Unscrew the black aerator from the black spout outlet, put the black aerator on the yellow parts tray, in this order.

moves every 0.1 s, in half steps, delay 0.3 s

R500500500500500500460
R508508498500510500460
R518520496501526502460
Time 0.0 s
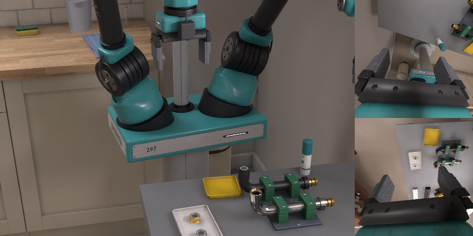C525 R501599529500600500595500532094 L619623554500600500405500468094

R532536494501540502464
R544548492500552500500
R554560491500562500500
R562570489500568500500
R563572488500568500500
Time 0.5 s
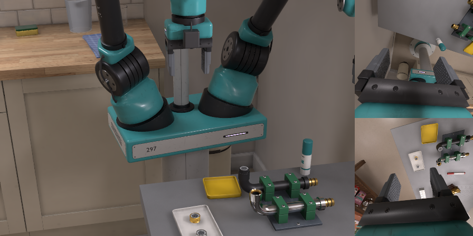C525 R506605528500600500599500510059 L619623554500600500405500468094

R565574488499570498500
R562574489497570499500
R560578490498572501500
R554580491500570500500
R548584491500570500500
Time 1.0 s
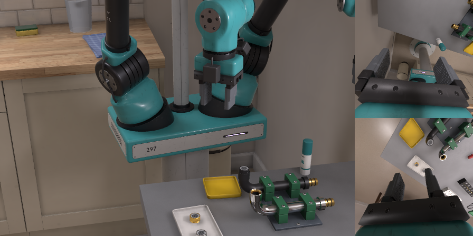C525 R523624525500600500586500448046 L619623554500600500405500468094

R536578493498564501500
R522568495497554499500
R512552498499544498500
R506536498500532500500
R502518499500518500500
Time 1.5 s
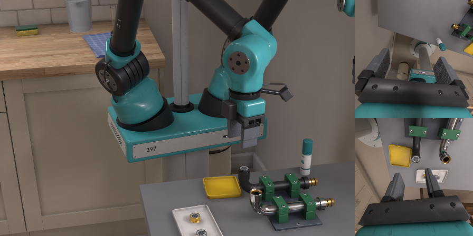C525 R535644523499600500543501410046 L619623554500600500405500468094

R500506500
hold
R500500500
R500500500500500500487
R500506500
R500516500
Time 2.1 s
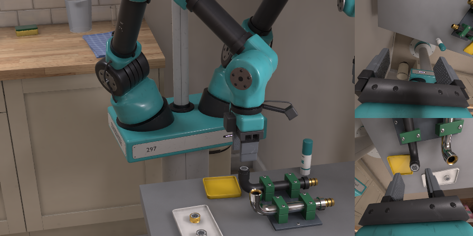C525 R536652523500600500519500402046 L619623554500600500405500468094

R499524498497502499500
R501530497
R501532497
R499530498
R500522500
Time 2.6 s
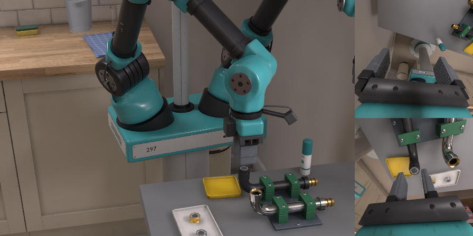C525 R536656523500600499518499402033 L619623554500600500405500468094

R500516500
R500510500
hold
hold
R500500500500500500467
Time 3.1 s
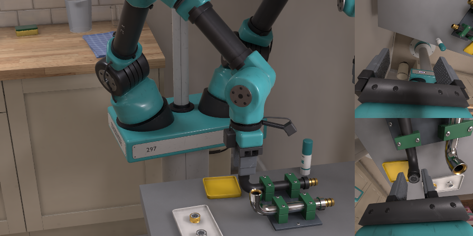C525 R537662522500600499518499402033 L619623554500600500405500468094

hold
hold
hold
hold
R500500500500492500500
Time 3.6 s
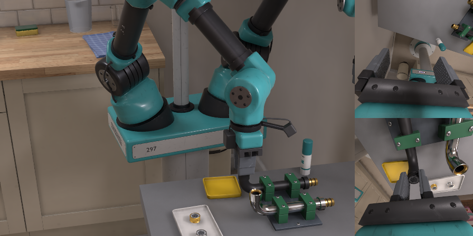C525 R537663522500600499518499402022 L619623554500600500405500468094

R500500500500478500500
R500500500500456500500
R500500500500434500500
R500498500500416500500
R500498500500404500500
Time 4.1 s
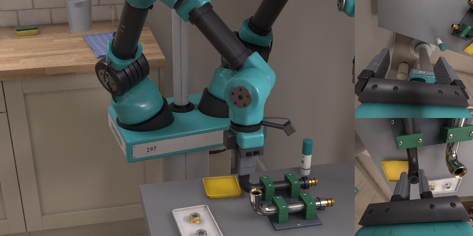C525 R537663522500600499528499404021 L619623554500600500405500468094

R500498500500398500500
R500498500500394500500
R500498500500394500500
R500498500501396502500
R500498500501396502500
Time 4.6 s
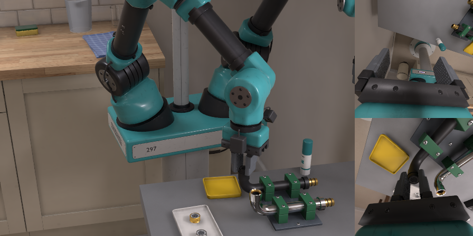C525 R537663522501600499590499457021 L619623554500600500405500468094

R500498500500394500500
R500498500500396500500
R500498500500396500500
R500498500500396500500
R500498500500396500500
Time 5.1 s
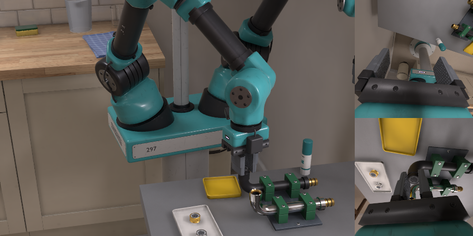C525 R537663522500600500585500552021 L619623554500600500405500468094

R500498500500394500500
R500498500500394500500
R500498500500396500500
R500496500500396500500
R499496498500394500500
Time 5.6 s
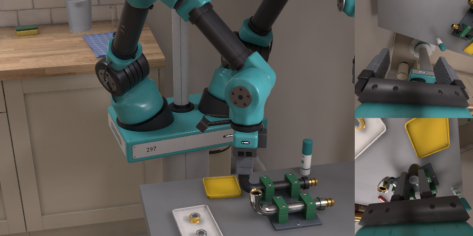C525 R537663522500600500503500600021 L619623554500600500405500468094

R499496498500396500500
R499496498500396500500
R499496498500396500500
R499496498500396500500
R499496498500396500500
